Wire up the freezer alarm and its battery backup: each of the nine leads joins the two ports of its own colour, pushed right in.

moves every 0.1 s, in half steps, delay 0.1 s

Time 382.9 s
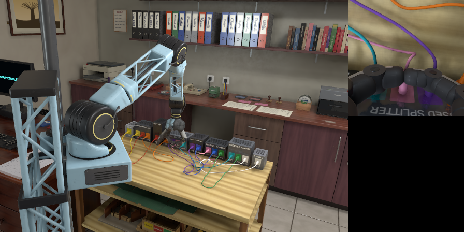C517 R508674664500600502408499539000t500487657i530606671m500506658r470607670e498525580

Ri500503498r500501499
hold
R506500523i500502499r500501499
R505500517t500501500i500505497m500502501r500505497
R503498510t500497500i500511492m500507501r500511493
R499498504t500494501i500514489m500511502r500513491
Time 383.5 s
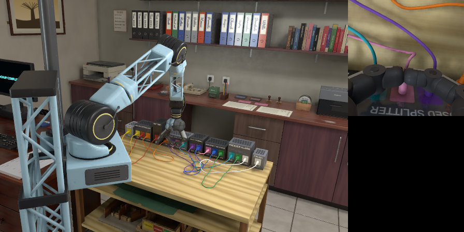C517 R508674664500600503408499539000t500486657i530611667m500507658r470611667e498524580

R498498501t500494501i500512491m500510502r500511491
R499496498t500494501
R501496498t500495501
Rt500497500
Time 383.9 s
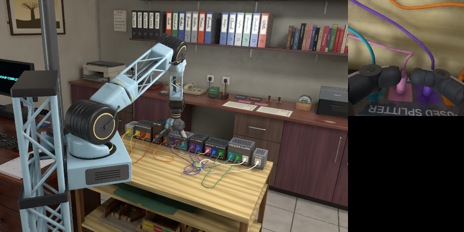C517 R508674664501600503408499538013t500480658i530625657m500517660r470623658e498523580

Rt500499500
Rt500501500
hold
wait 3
R499500498
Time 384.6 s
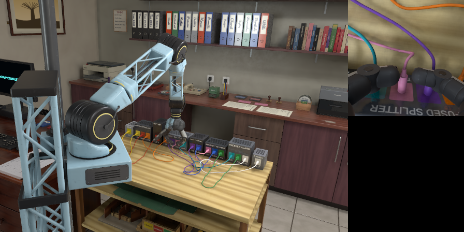C517 R508674664500600503408499538015t500480658i530625657m500518660r470624657e498523579

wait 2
R500500500
hold
R499496498
R499486498
R499472496
R498462494
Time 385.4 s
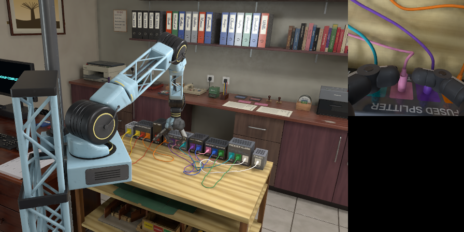C517 R508672663501600503408499538015t500480658i530625657m500518660r470624657e498522579

R501452487t500497500m500504500
R504440478t500493500m500507500
R516434460t500490500m500510500
R528434443t500488501m500511500
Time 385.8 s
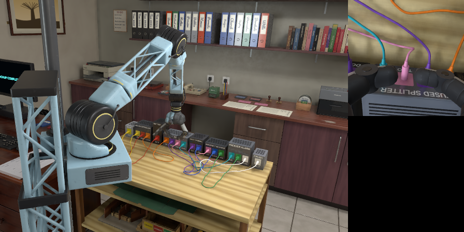C517 R509659659501600503408500538026t500475658i530625657m500524660r470624657e498511572

R540442427t500488501m500511501
R548454418t500488506m500512506
R553466413498502501500t500488511m500512511
R556474410t500490512m500509512
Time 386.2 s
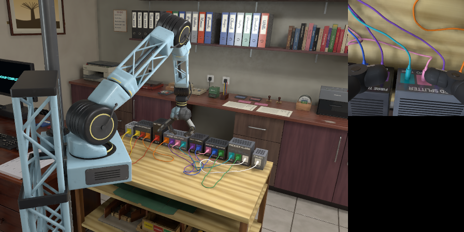C517 R516650645501600504408499538050t500463661i530625657m500536664r470624657e500502562

R556478410496504501500m500505507
R556480410t500496504
R557480412498504501500t500499501
R556480410498504501500
